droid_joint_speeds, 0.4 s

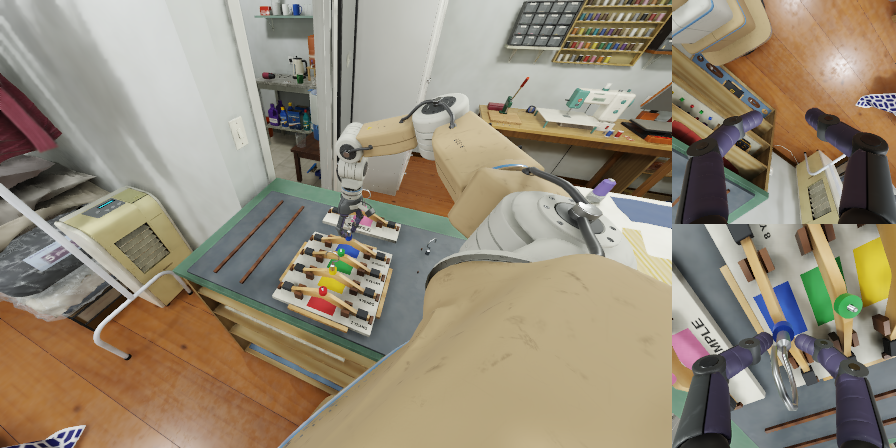R joints 98 56 -121 76 -67 12 27, 392 -490 121, -2 3 -100, 11 99 3, 21, tips 0 -19 146, 0 18 147. L joints 110 34 -109 109 -77 13 51, 375 248 228, -1 0 -100, 39 92 0, 41, tips 0 29 146, 0 -29 146. Torso joints 637. Base. Head -48 43. Camera 72 -63 652, 49 -55 -68, -75 -67 0

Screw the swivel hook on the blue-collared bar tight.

[0.10, -0.08, -0.16, 0.01, 0.01, 0.04, -1.97, 0.84, 0.000, 0.000, 0.000, 0.000, 0.000, 0.000, 0.02, 0.00, 0.01, 0.00, -0.02, 0.02, 0.00, 0.67, 0.000, 0.000, 0.000, 0.000, 0.000, 0.000, -0.010, 0.000, 0.000, 0.000, 0.00, 0.00]
